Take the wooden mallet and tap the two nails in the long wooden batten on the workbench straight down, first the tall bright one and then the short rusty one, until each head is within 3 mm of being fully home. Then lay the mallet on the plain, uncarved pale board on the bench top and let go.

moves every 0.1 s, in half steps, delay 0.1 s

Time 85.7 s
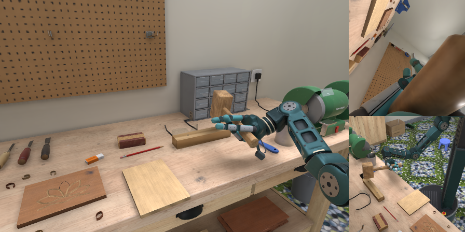C521 R535566392404482478521403489031t500536634i515509662m484509662e596576338

R499510494498500499500i501500500
R534348498547478499500t500504495
R507474504506496501500t500503497i502501500
R466652504452522499500t500502498i500500499
R488558495482506500500t500501499i499500500
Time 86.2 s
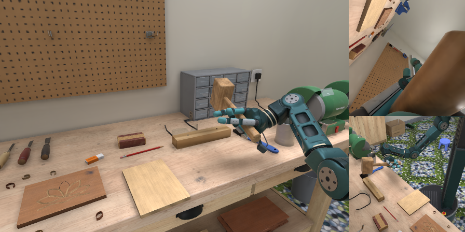C521 R534570392404482481520402492032t500535634i516509662m484509662e596579335

R534352494545478500500t500502498
R516438500516490498500t500502498i499499500
R468640503459520500500t500502498
R479598497471512501500t500502498i499499500
R529374493539480501500t500507494
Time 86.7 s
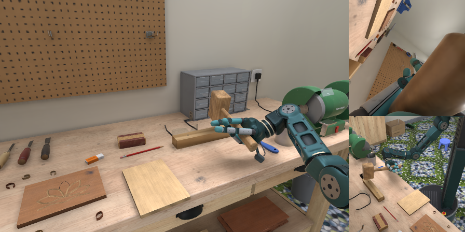C521 R533576391403480485521402497028t500531637i515509662m484509662e596579334

R524402498528486497500t500508493
R474610502467518500500i501501500
R470630497461518499500i500500499
R521412495527486500500t500503497
R548310495557470497500t500505495
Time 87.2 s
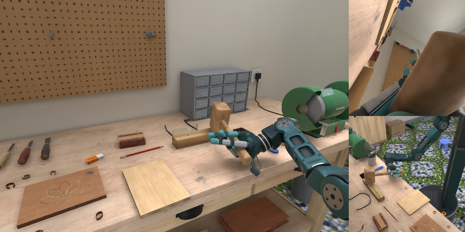C521 R535568391404482479520402491030t500533636i516509661m484509662e596577337

R534370496541480500500i499499500
R511466493t500502497i498499500
R500498498502498501500t500502498
Ri499499500
Rt500505496
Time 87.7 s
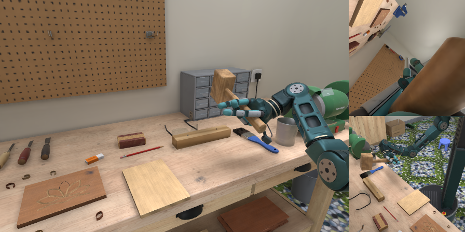C521 R539552390406486468522405477030t500534635i515509662m485509662e598571344

R498510499500502498500t500502499
R471612501468520495500t500503498
R447708502439536494500t500503496
R479580497480514494500t500505495
R528374497542484496500t500505495
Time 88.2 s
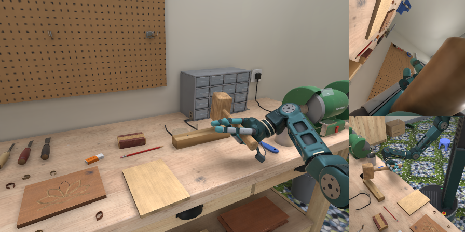C521 R532577391403481486519402500029t500533637i515509662m484509662e596579335

R515446501518494496500t500503497
R469642501458522498500
R478598495473512498500
R530368497543480500500t500502498
R549310499557470499500i501500500
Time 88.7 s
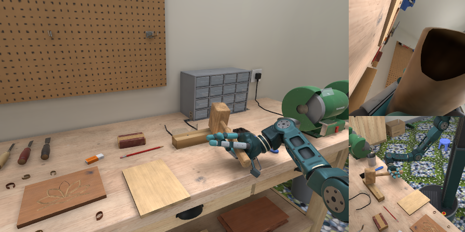C521 R535566391403485479517402488028t500531637i515509662m484509662e596577338

R530390497535482500500
R508476492t500503497
Rt500503497
Rt500503497
R498498500504500499500t500503498
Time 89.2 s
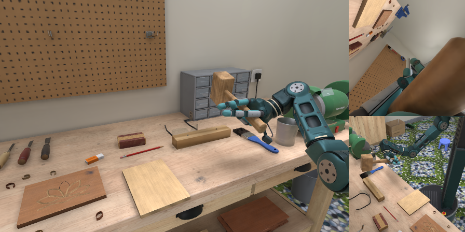C521 R538553390405489470519405477030t500533636i516509662m485509662e597571344

Rt500506495
hold
Rt500506494
hold
Ri499499500
